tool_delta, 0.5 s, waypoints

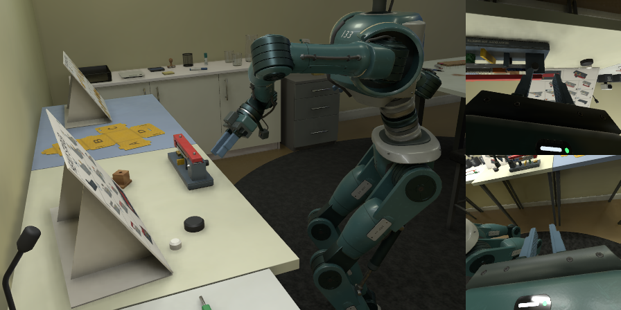R 407 399 1677, -74 47 -49, -55 0 84, 25. L -58 432 1111, -65 63 -42, 37 -21 -90, 40. Base. Camera 524, -1 37 93, 100 4 0

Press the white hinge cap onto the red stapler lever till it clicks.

R500500500500500500500 L436572505504523477500 B500500500
